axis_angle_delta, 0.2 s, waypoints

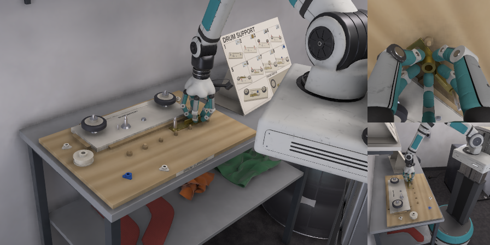R 472 -323 38, 0 0 -100, 45 90 0, 30, tips 0 -24 147, 22 -7 147, 13 19 147, -14 18 147, -22 -7 147. Base. Camera 43 900 748, 32 -81 -50, -91 -40 7

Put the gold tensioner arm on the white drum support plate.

position: 0.0 -0.1 -0.3; rotation: -0.51 -0.86 0.08 0.1; gripper: 3.1; thumb: 0.0 0.0 0.0; index: 0.0 -0.1 0.0; middle: 0.0 0.0 0.0; ring: 0.0 0.0 0.0; little: 0.0 -0.1 0.0
